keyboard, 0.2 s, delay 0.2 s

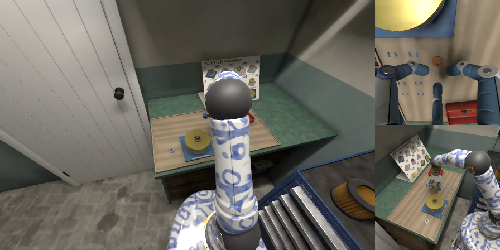R 172 584 523, 0 100 -1, 28 1 96, 33, tips 0 -25 133, 21 12 132, -21 13 133. Base. Head -8 47. Camera 645, 0 73 69, 100 0 0

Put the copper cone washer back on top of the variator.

> a1 f16
